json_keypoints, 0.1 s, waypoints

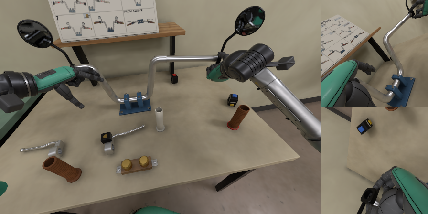R 660 -81 253, 98 18 11, 11 0 -99, 19, tips 13 24 124, 14 69 125, 6 45 63, -10 43 56, -22 42 51. L 423 350 220, 44 -16 -89, -83 30 -46, 96, tips 15 10 124, 24 -103 125, 7 -103 125, -10 -40 66, -22 -39 60. Base. Head 14 34. Camera 169 21 460, 68 20 -71, 24 -97 -5
{"right": {"points": [543.0, -102.8, 239.8, 658.1, -80.9, 272.3, 662.4, -80.8, 233.9], "thumb": [13.1, 23.8, 123.7], "index": [14.3, 69.5, 125.2], "middle": [6.4, 45.4, 62.7], "ring": [-10.2, 42.6, 55.8], "little": [-21.9, 41.5, 51.1]}, "left": {"points": [371.1, 369.5, 326.3, 375.1, 367.3, 193.1, 471.8, 332.7, 247.0], "thumb": [15.4, 9.8, 123.6], "index": [23.7, -103.2, 125.2], "middle": [6.8, -103.3, 125.4], "ring": [-10.1, -39.9, 66.1], "little": [-21.7, -39.4, 59.5]}, "base": [0.0, 0.0, 0.000], "head": [0.249, 0.602]}

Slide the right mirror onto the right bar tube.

{"right": {"points": [538.6, -92.5, 242.3, 654.0, -69.8, 268.8, 657.0, -69.7, 244.7], "thumb": [12.8, 54.0, 113.1], "index": [20.5, 37.1, 112.1], "middle": [6.4, 45.5, 62.7], "ring": [-10.7, 42.0, 56.2], "little": [-21.2, 40.6, 51.9]}, "left": {"points": [371.4, 369.8, 327.6, 374.0, 368.7, 194.4, 471.0, 333.0, 247.0], "thumb": [15.4, 10.0, 124.3], "index": [23.6, -103.2, 125.4], "middle": [6.7, -104.2, 125.3], "ring": [-10.2, -40.8, 65.9], "little": [-21.5, -39.4, 59.6]}, "base": [-0.1, -0.1, -0.001], "head": [0.245, 0.599]}
